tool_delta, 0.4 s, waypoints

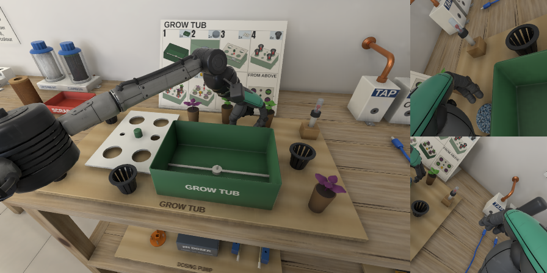R 358 99 191, 0 100 0, 10 0 100, 96, tips 15 -12 123, 21 106 124, 4 106 125, -13 107 122, -28 104 102. L 106 337 439, 0 100 1, -94 0 -34, 58, tips 15 -10 124, 23 -83 125, 6 -84 125, -10 -40 66, -21 -39 59. Base. Head 6 29. Camera 391, -1 63 77, 100 2 0

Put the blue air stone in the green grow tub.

R500500500 L500500521500500500484t500492500i500509500m500509500r500500500l500501500 B500500500
